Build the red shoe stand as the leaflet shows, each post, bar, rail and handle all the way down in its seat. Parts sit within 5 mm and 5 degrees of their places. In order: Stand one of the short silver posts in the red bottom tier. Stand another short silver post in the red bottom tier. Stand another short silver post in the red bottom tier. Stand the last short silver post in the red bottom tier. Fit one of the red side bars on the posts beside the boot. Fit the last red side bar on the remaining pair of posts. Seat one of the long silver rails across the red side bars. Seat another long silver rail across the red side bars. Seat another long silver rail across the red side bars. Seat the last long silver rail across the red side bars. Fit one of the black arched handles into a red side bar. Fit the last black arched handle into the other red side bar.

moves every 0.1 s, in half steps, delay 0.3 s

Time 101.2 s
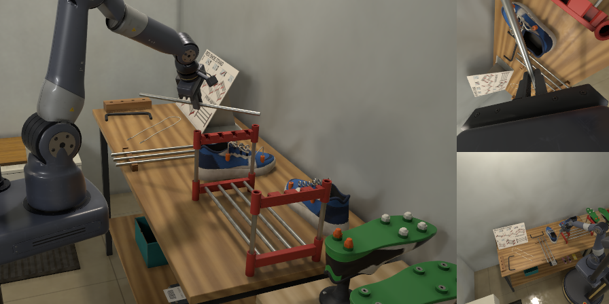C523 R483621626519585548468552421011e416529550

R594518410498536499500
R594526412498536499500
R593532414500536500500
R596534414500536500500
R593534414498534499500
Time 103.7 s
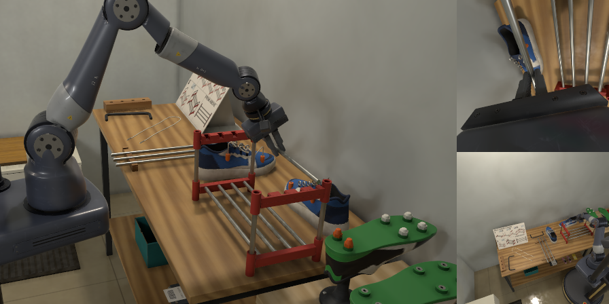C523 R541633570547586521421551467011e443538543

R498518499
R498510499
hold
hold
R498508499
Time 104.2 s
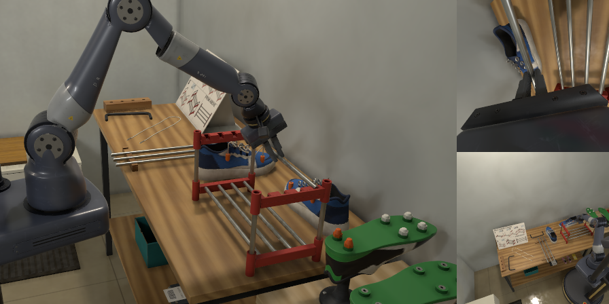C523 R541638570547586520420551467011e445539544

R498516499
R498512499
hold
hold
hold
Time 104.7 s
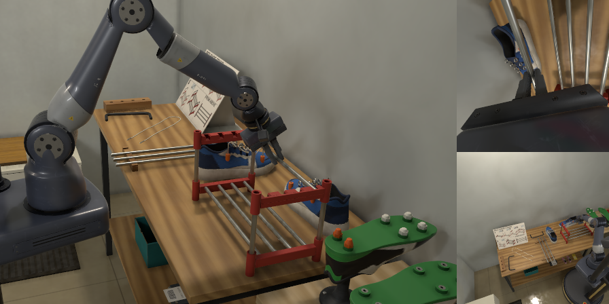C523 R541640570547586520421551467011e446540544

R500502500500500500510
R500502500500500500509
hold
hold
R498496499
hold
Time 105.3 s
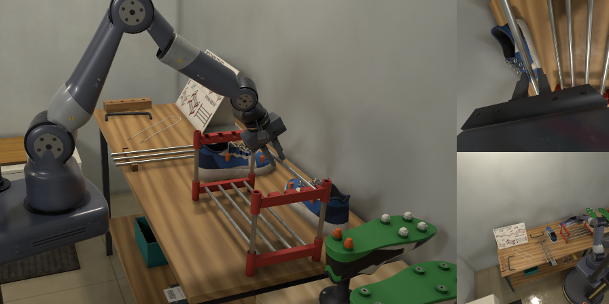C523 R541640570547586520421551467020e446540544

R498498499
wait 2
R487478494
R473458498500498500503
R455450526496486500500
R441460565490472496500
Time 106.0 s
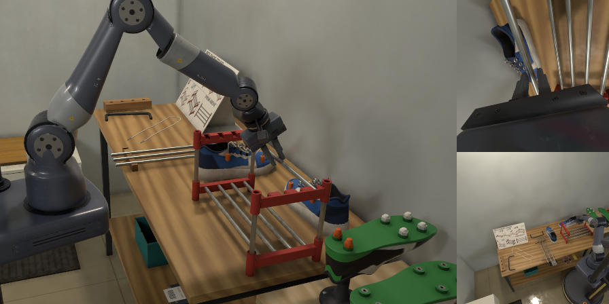C523 R540640570547586520421551467020e446540544

R435470594489462495500
R434482607488458497500
R435488613486458496500
R433490612487456494500
R428496608489456495500
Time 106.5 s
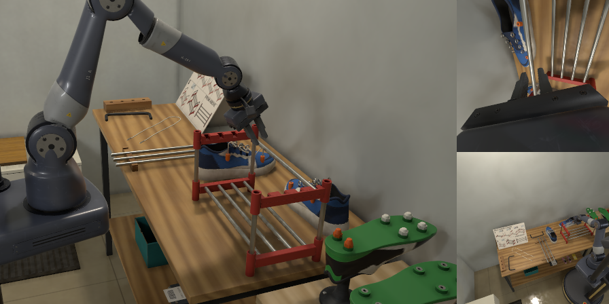C523 R527629585545586525431550447023e434534546

R423504605489456495500
R419514600487456494500
R414524593489456495500
R410534585488456497500
R407542579488458497500
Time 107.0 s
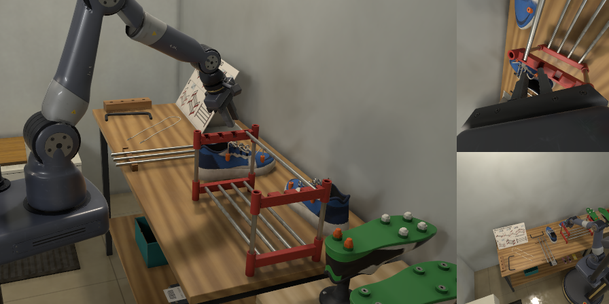C523 R507629614538587530462545419023e427532554

R404550572489460495500
R402556564489460495500
R401560561490462496500
R402560559490462496500
R407558555490464496500
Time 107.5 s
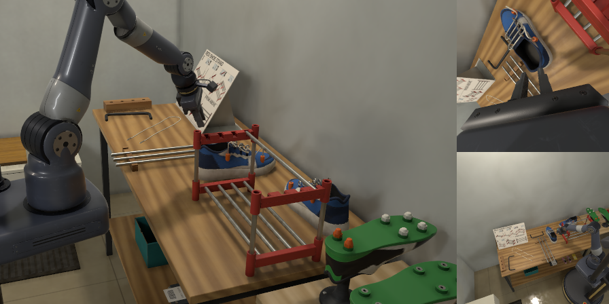C523 R482640636529590533499534406023e423534565

R417550550490468496500
R436538535492474497500
R455526524496482500500
R479512511
R494504501500498500500
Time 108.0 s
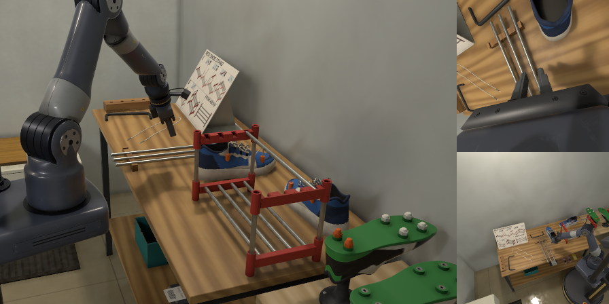C523 R457656652523592532531524408023e420539579

hold
hold
hold
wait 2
R502496497
hold
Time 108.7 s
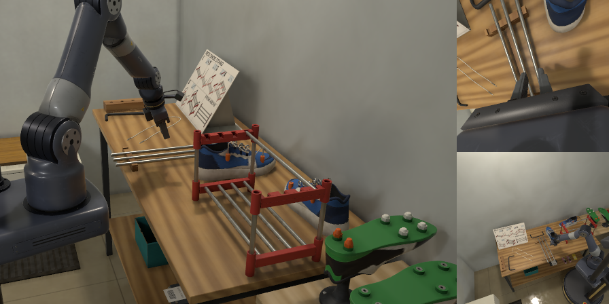C523 R453658654521592532536523410023e418541583

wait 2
R506522506
R512546515
R518566520500498500500
R519576523
R520580524
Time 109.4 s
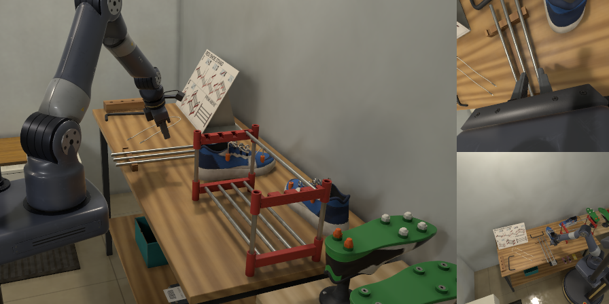C523 R453660654521592532536523410023e419542584

R519574523
R514560518502500501500
R510544514
R506520506
R503506499
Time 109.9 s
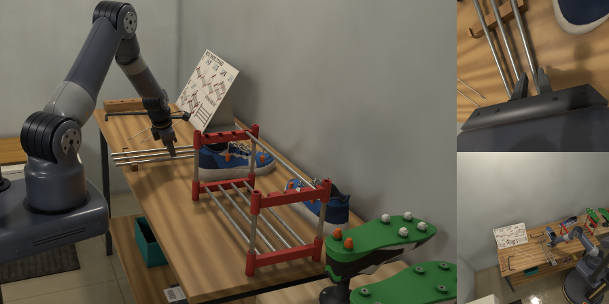C523 R458680661521593532537523410023e426557597

hold
hold
hold
hold
R498496499
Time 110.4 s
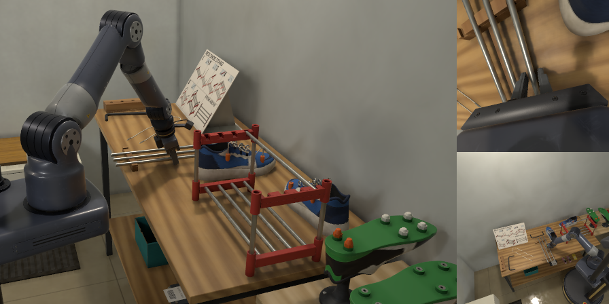C523 R460686663520592532537523410023e429562601

hold
hold
hold
R499498497500500500477
hold
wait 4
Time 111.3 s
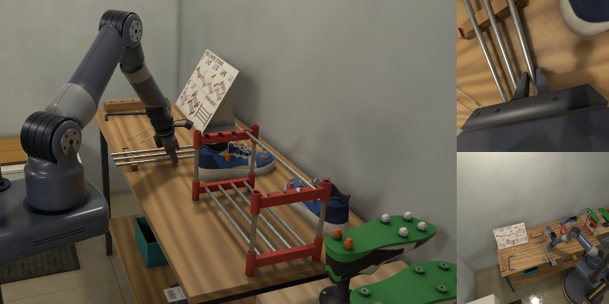C523 R460686663520592532537523410013e428561601

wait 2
R499474497
R499444497
R500412496
R504390493500502500500
R505378491500504500500
R506372490500504500500
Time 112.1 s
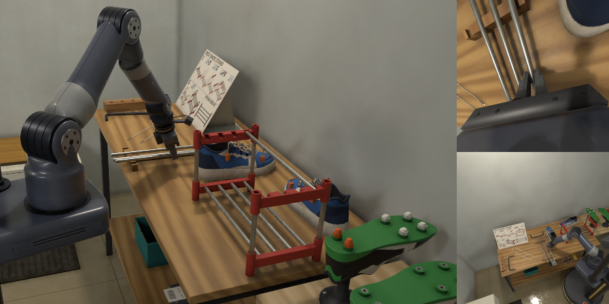C523 R460681663520592532537523410011e427558598

R512370481503508499500
R521374470503512499500
R537390448504522498500
R555410426507534497500
R568442406508542495500
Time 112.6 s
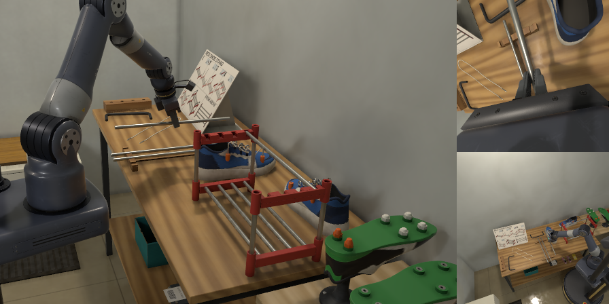C523 R461648661522592532533524409011e420541582

R576470396509546496500
R580486390509550496500
R581494388509552496500
R580498390509550494500
R581500388509550494500
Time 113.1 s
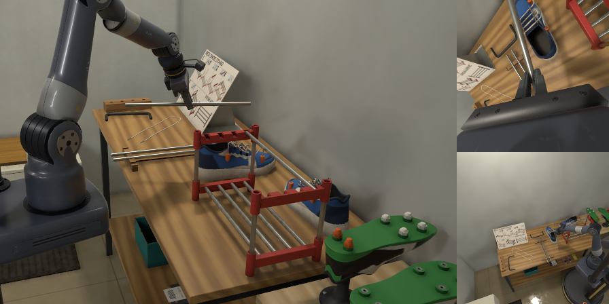C523 R477628641534590529504530405011e417532563

R581500385509550496500
R581500385509552496500
R579500387509552494500
R577500388509550494500
R577500388509550496500
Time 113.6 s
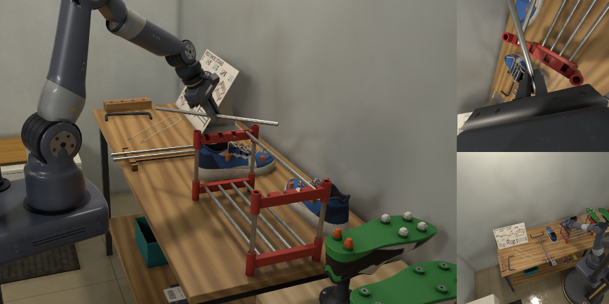C523 R499627611548586518462539416011e418529553

R577500388509550496500
R572508394508546495500
R565516406506542494500
R546528434505530496500
R527534460504518498500
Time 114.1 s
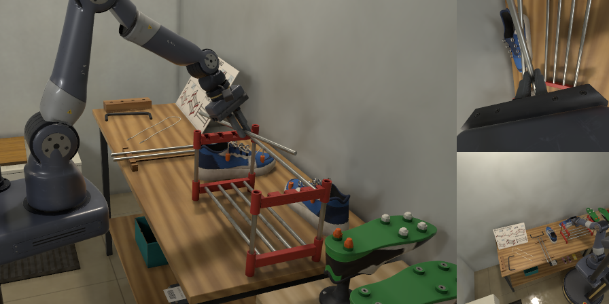C523 R520627580555583501430547447011e425530548

R512522484
R503506495
hold
R498500499
hold
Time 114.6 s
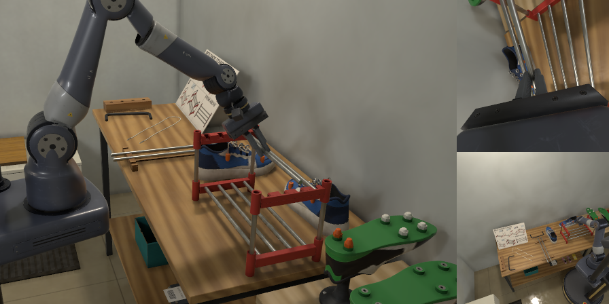C523 R531633565556582491421551467011e434534547

hold
R500500500
R499502502
hold
hold
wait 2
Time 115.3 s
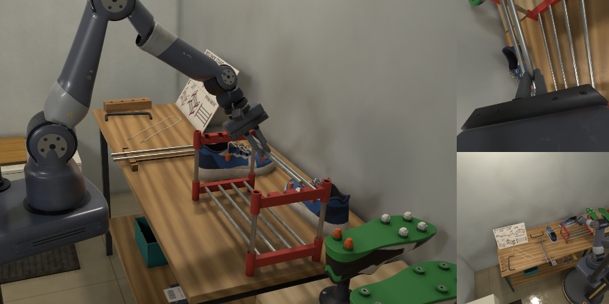C523 R531634565556582491421551466011e434534548

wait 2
R501506494500502500500
R503516488
R501520491
R499518497
R498512499
R498504499
hold
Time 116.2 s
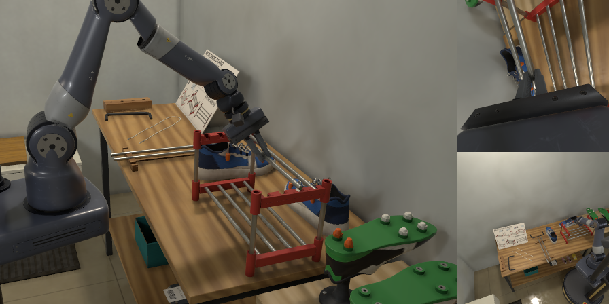C523 R531637563556582491420551467011e436535548

hold
hold
R500508500
R498516499
R498512499
hold
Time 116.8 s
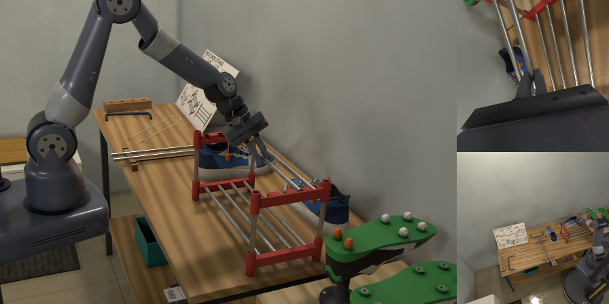C523 R531638564556582491420551467011e437535548

hold
R499502497499500502510
R499500497499500502509
hold
hold
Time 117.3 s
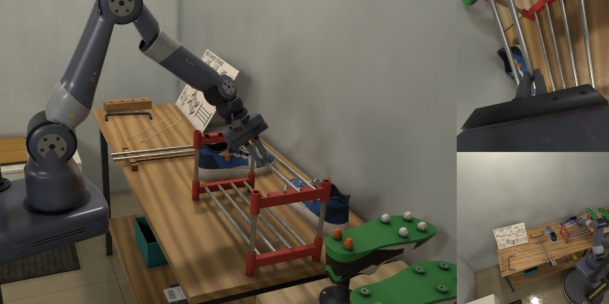C523 R531640564556582491420551467012e438536548

hold
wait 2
R486480503
R470460510500498500503
R453450534502484501500
R442452563502470504500
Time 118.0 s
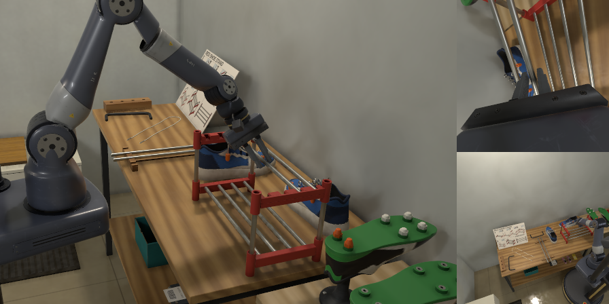C523 R531640564556582490420550467020e438536548

R436462588502458508500
R431470603504450509500
R431476608505446510500
R432478611505444510500
R431488612505444510500
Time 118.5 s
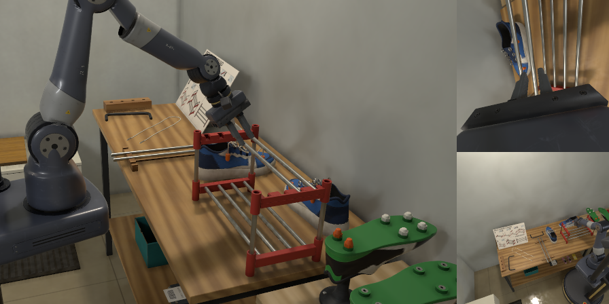C523 R517628579553584505429548449023e424530547

R428498613505442510500
R427512610505442510500
R426526607505444510500
R430542605504446509500
R432554602504448509500
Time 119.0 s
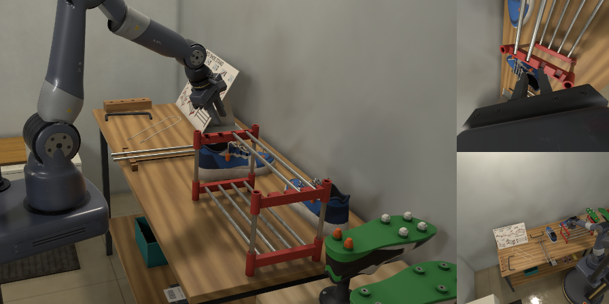C523 R497625609536588532460546421023e417528548

R436564592504452509500
R436570588504452509500
R437576586504454509500
R441574584505456508500
R443570577505458508500
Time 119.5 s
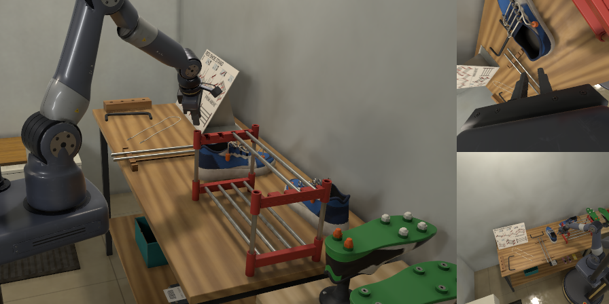C523 R479638636510588546497546411023e424533560

R448562569505460508500
R460550553503470507500
R473534535502480504500
R486514515501490503500
R493504503502496501500
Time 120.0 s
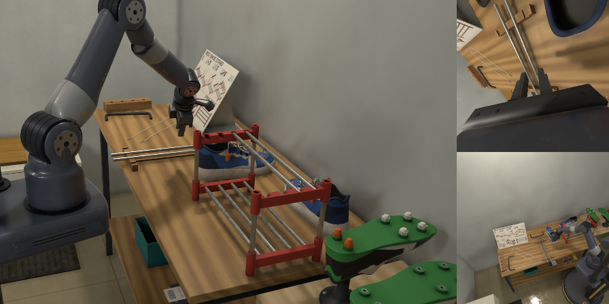C523 R464657657486587547527549417023e434545579

hold
hold
hold
hold
R502496497
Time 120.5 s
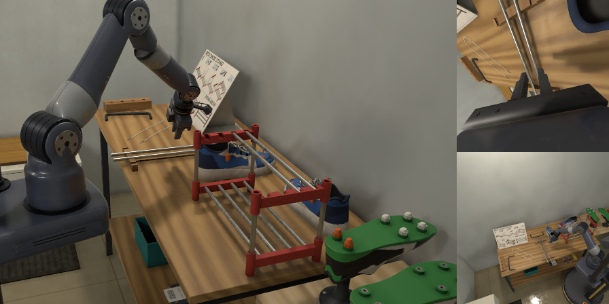C523 R461660660482586547532550420023e436550584

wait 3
R489520507
R478542517
R476562527
R479570534500500500500
R480576537
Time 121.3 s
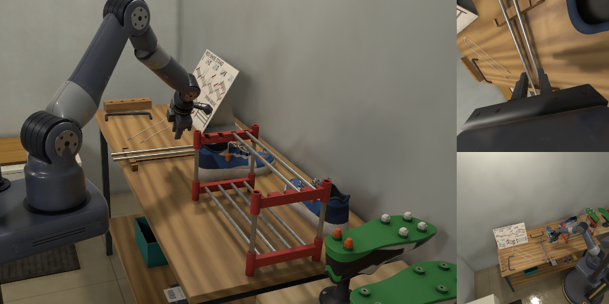C523 R461661661482586547532551420023e436550585

R484572537
R487558529
R490540520
R494520510
R499504502
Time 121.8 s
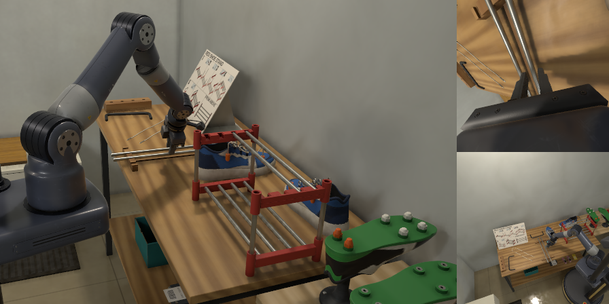C523 R455680670481587546532550420023e438564598

hold
hold
hold
R499498497500500500477
hold
hold
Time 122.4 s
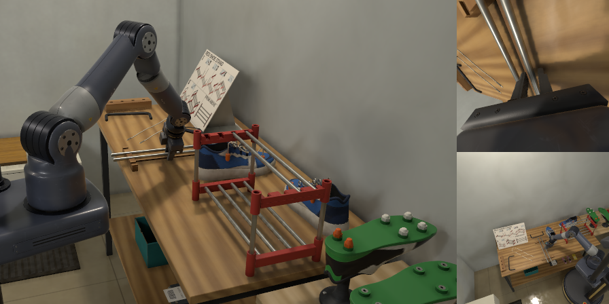C523 R453686673481586547532550420023e438568601

hold
hold
hold
R501474498
R505446496
R519420484500508500500
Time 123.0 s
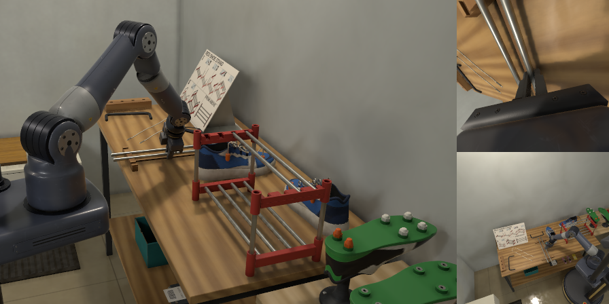C523 R453686673481587547532550420011e438568601

R536406473500514500500
R551398463500518500500
R559394459500522500500
R562394454500524500500
R563396452500524500500
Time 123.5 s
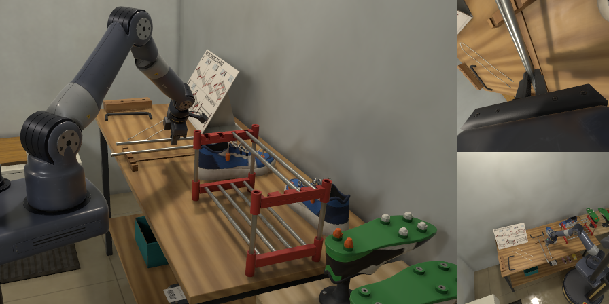C523 R459668670485586548526550418011e436558594

R565402444500528500500
R571410435500532500500
R572424422500534500500
R574438411500538500500
R573454402498542499500
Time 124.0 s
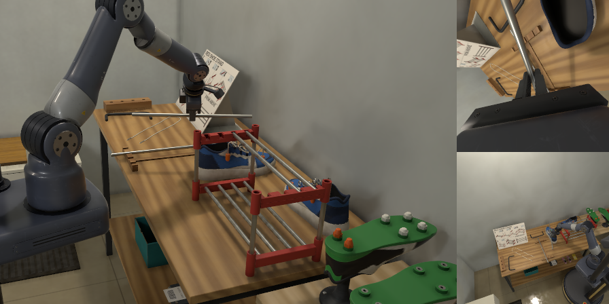C523 R477641657497586550505551414011e433543576

R572468394498544499500
R571482389500544500500
R567492384500546500500
R562500381498546499500
R556504379498546499500
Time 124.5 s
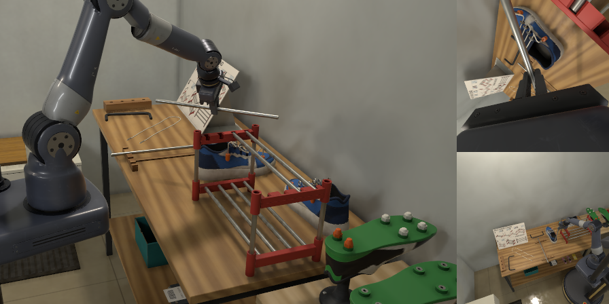C523 R497627631515586548473550418011e430535560

R552508374498546499500
R545508375498544499500
R538512371498544499500
R530514372500542500500
R522516377498540499500
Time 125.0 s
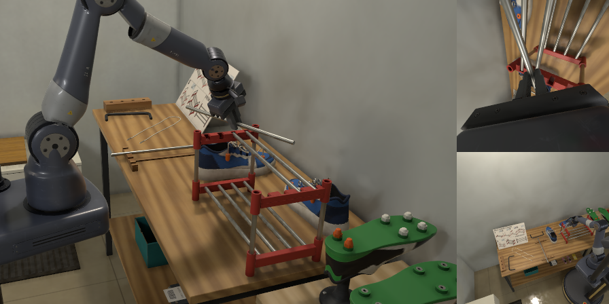C523 R513628598534587537441550437011e428532549

R515518389498536499500
R509514414498528499500
R506510440500520500500
R503506469
hold
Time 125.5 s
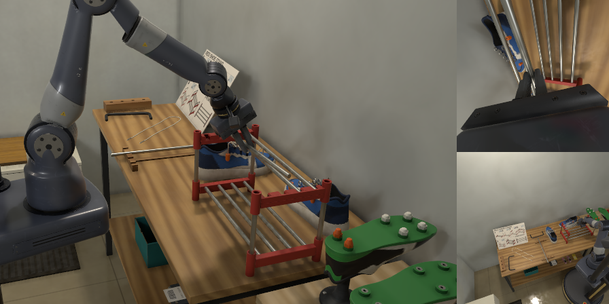C523 R520632566545586523422550462011e427530541

hold
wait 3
R499500502
hold
hold
hold
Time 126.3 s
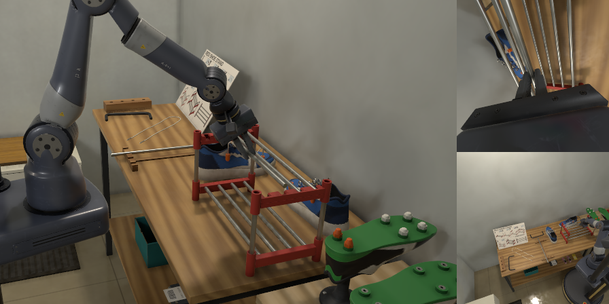C523 R520633561546586520420550467011e427530539

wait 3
R499510502
R501522503
R502524501
R500520500498502499500
R498510499
